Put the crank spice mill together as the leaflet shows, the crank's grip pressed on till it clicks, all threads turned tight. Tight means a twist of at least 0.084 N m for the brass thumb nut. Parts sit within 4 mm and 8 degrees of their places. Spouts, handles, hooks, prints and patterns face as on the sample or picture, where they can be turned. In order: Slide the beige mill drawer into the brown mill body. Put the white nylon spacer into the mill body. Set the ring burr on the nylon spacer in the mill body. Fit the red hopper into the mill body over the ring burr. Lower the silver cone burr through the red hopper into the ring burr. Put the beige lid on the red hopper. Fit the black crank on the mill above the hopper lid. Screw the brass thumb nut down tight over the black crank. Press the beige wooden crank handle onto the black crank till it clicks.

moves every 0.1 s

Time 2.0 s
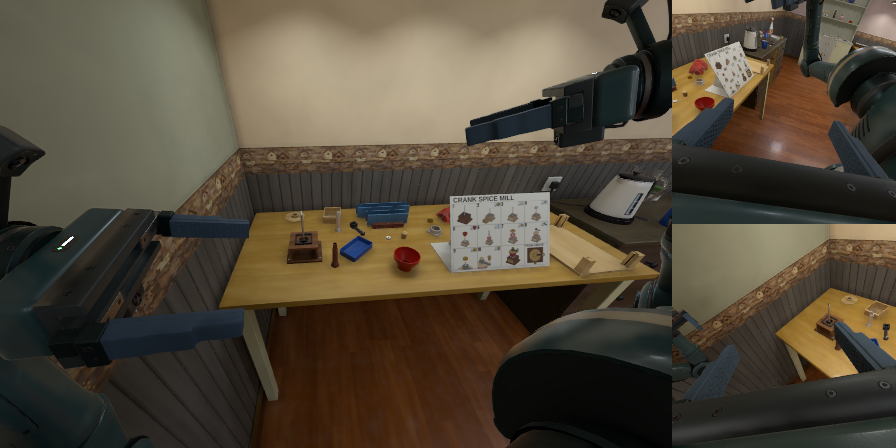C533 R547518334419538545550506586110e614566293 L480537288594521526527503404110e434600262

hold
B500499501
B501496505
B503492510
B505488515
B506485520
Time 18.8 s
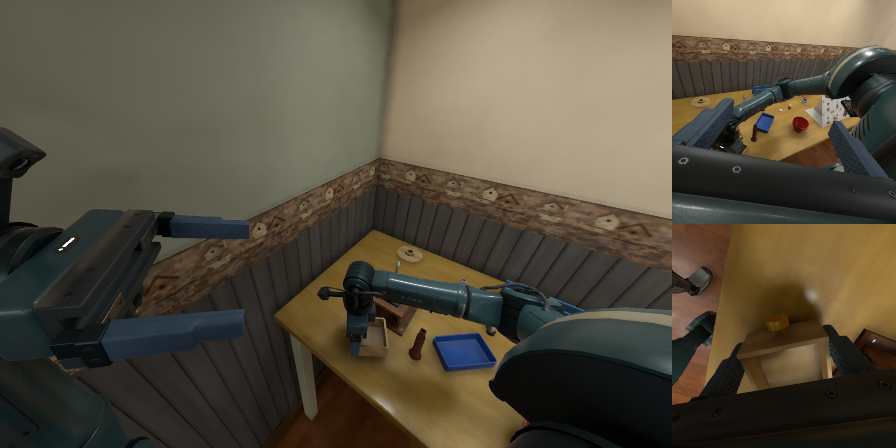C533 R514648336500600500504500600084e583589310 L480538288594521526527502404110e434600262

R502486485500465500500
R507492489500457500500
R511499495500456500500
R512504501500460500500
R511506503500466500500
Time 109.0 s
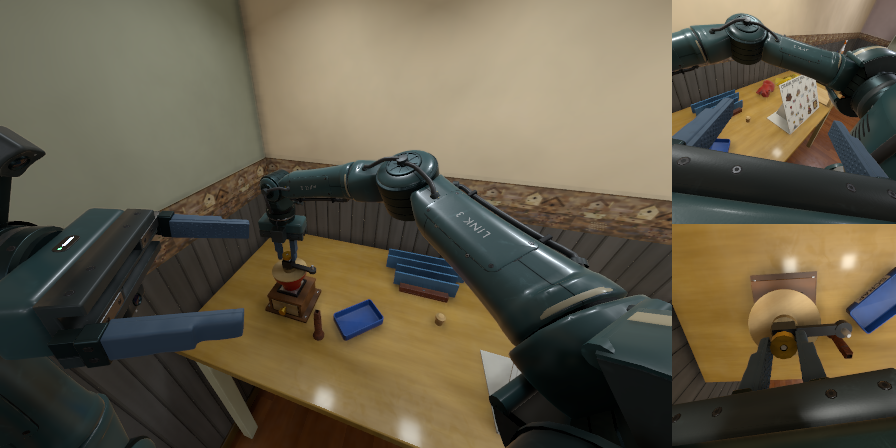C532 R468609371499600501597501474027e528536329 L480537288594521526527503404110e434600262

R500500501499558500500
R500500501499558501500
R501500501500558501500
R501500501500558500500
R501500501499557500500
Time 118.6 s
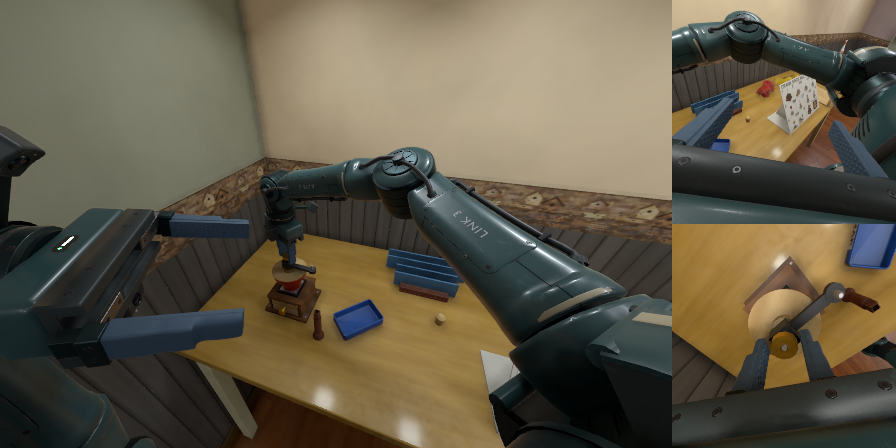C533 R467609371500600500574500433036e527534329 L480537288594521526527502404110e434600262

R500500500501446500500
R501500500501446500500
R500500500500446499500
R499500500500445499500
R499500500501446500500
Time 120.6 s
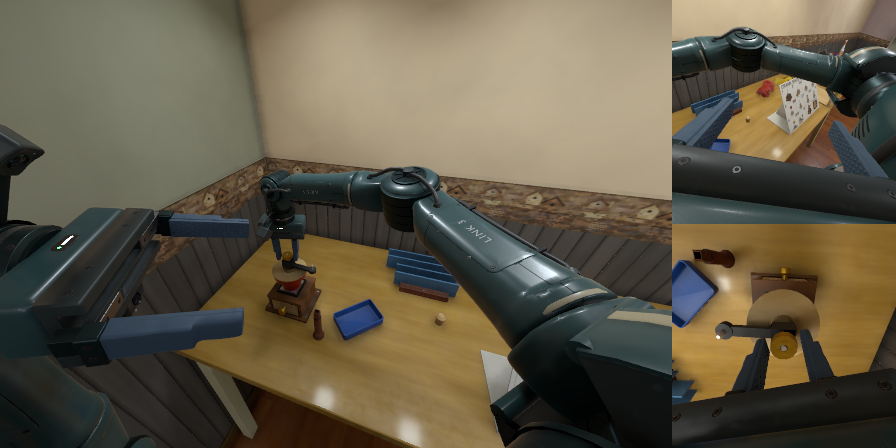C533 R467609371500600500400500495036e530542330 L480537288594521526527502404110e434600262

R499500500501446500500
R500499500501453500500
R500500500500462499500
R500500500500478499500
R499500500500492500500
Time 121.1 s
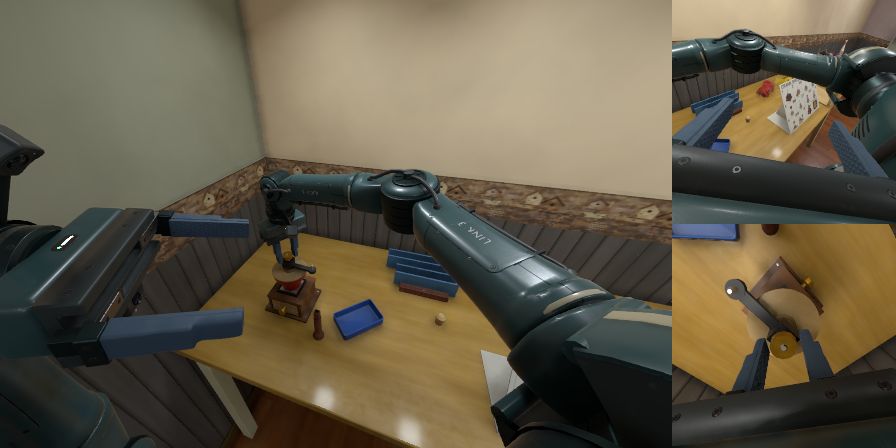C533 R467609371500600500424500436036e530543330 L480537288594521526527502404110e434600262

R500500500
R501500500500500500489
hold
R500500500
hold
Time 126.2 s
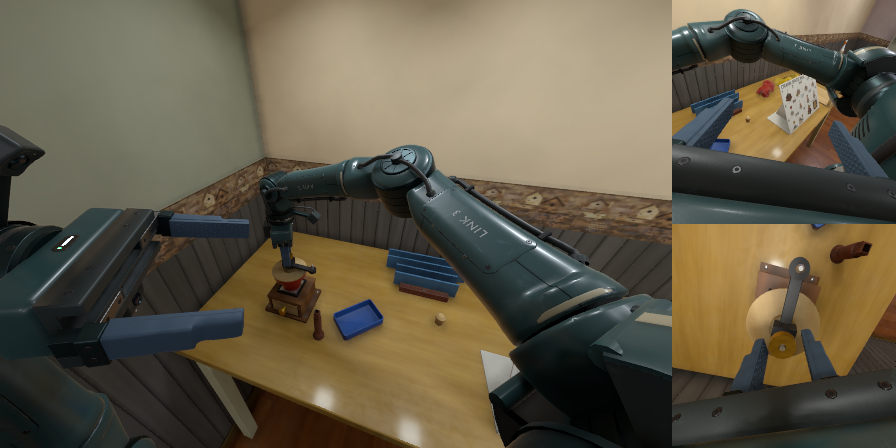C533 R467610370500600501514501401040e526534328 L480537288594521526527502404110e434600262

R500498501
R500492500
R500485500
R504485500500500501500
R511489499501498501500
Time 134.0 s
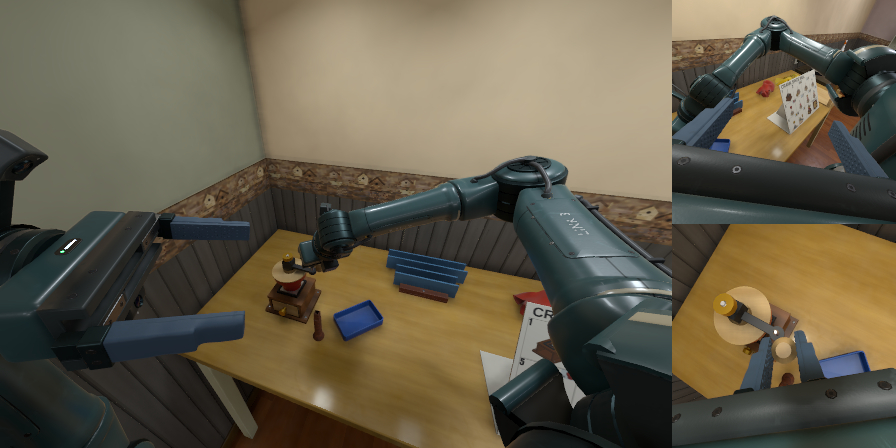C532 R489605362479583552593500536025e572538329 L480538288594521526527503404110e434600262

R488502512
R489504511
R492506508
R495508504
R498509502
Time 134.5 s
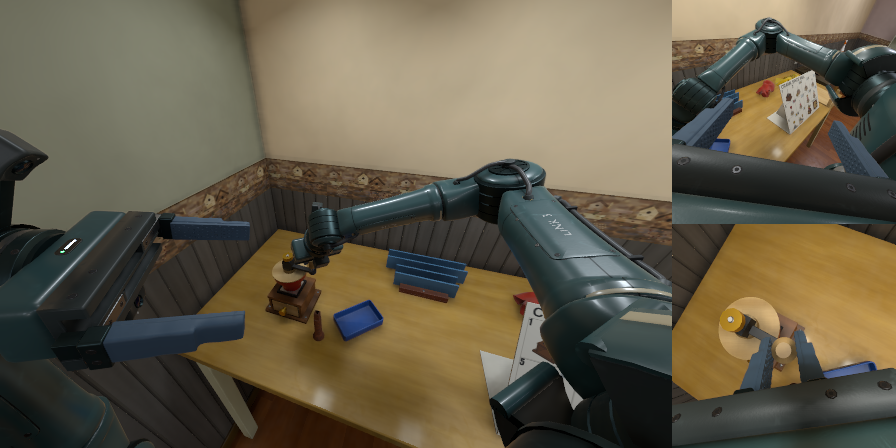C533 R484608367479583552593500536025e567539331 L480538288594521526527502404110e434600262

R499509501
R500506500
hold
hold
R500500500
R500502500
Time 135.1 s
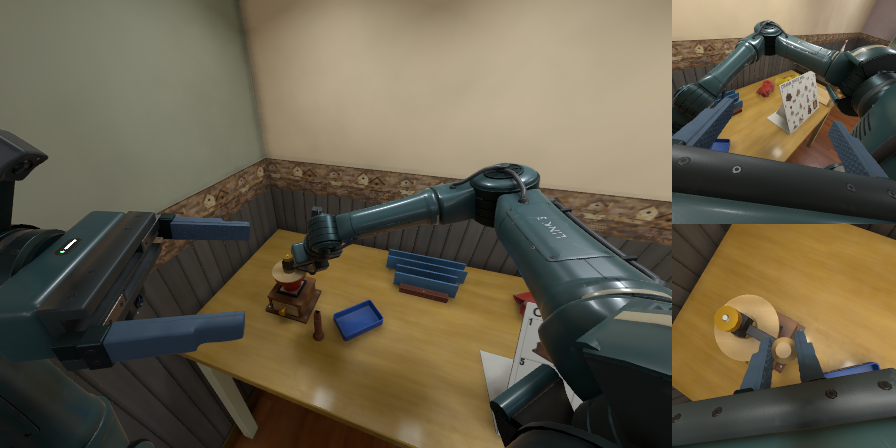C533 R484610367479583552593500536025e566541331 L480538288594521526527502404110e434600262

R500505500
R500506500
R500507500
R500509501
R500511501e495502501
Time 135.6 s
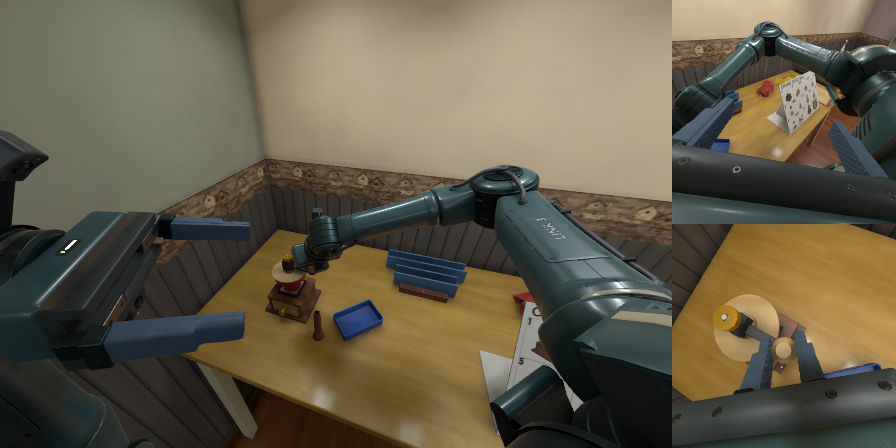C532 R484611368478582553593501536025e566542331 L480538288594521526527503404110e434600262

R500501501500500500500
R499500500499500499500
hold
hold
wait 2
R500502499
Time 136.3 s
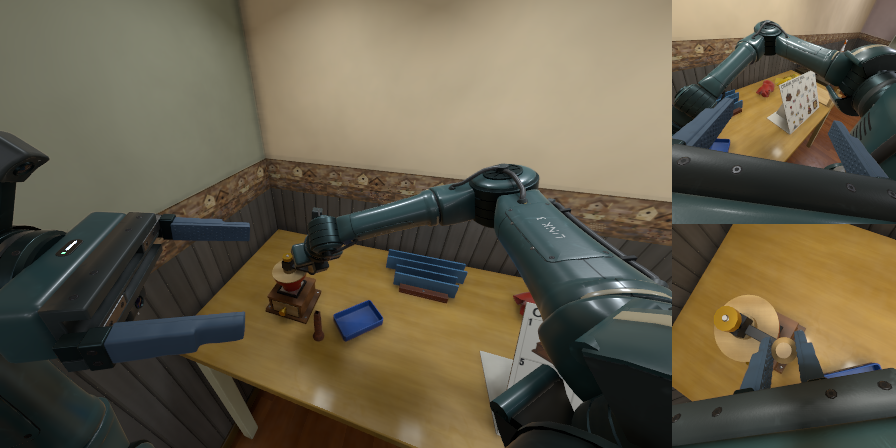C532 R484611367479582553593501536025e566541331 L480538288594521526527503404110e434601261

hold
hold
hold
R500502499499500499513
hold
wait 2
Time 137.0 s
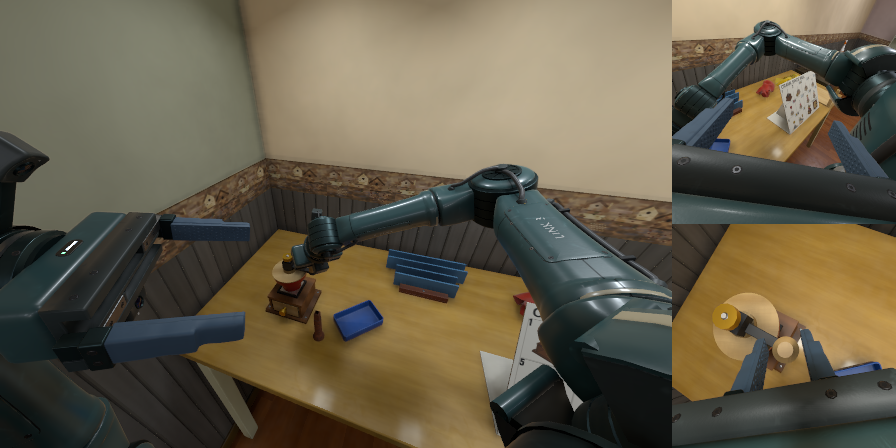C533 R484612367479583552593500536038e566541331 L480538288594521526527502404110e434601261

R501495498
R503487493
R506484489500499500500
R509486487
R519492487500497500532
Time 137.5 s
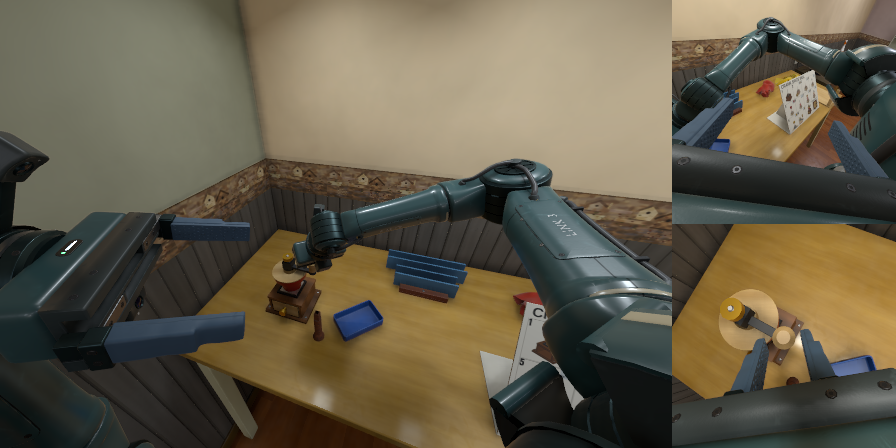C532 R486606363479583552593500537038e570539330 L480538288594521526527503404110e434601261

R533498484501494500500
R547508487501493500500
R554517493500492500500
R551522499500493499500
R544522501500494499500
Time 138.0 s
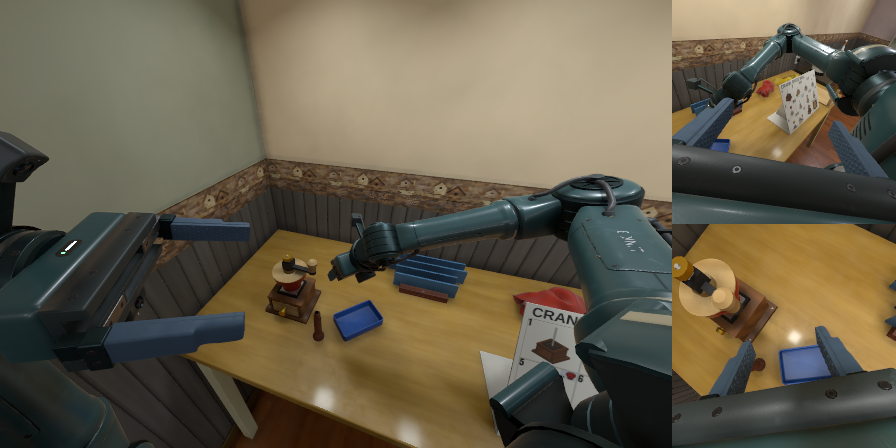C533 R509611358473582550588500548070e594542319 L480538288594521526527502404110e434601261

R535518501500496500500
R524512500
R514506500
hold
hold
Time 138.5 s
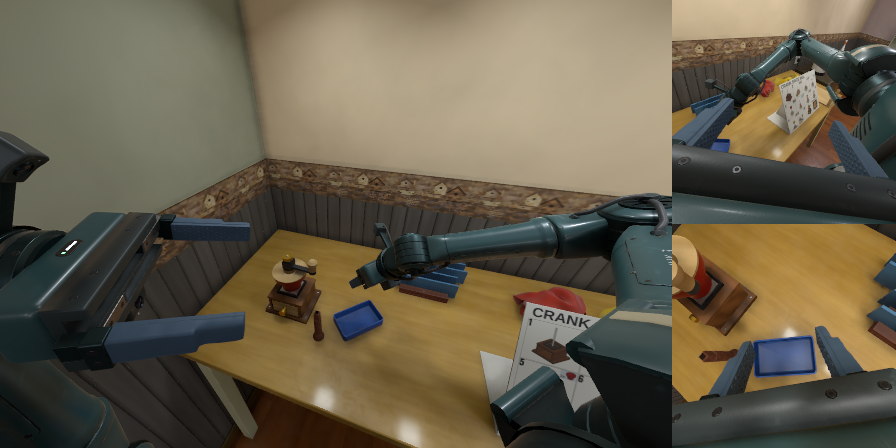C533 R520616358471582549586500551070e604545311 L480538288594521526527502404110e434601261

R500500500
hold
hold
hold
hold
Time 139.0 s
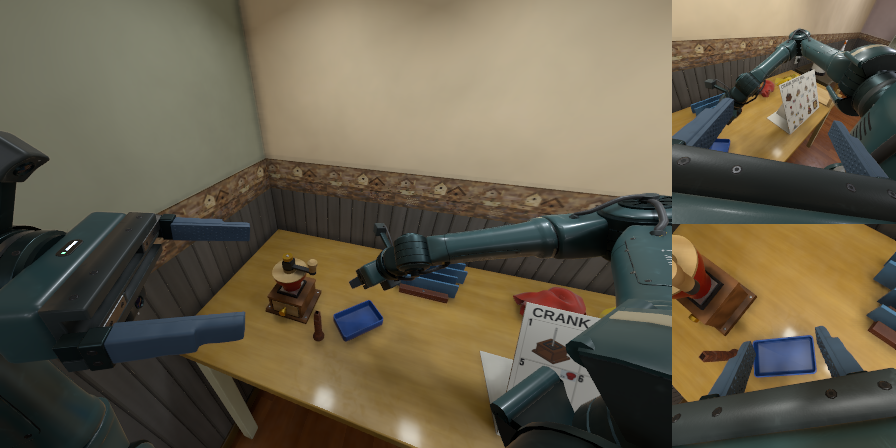C533 R520616358471582549586500551070e604545311 L480538288594521526527502404110e434601261

hold
hold
hold
hold
hold
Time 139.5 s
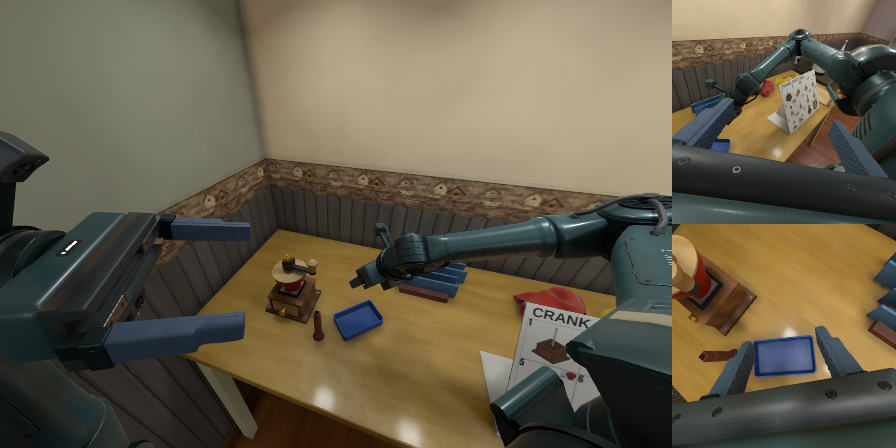C533 R520616358471582549586500551070e604545311 L480538288594521526527502404110e434601261

done
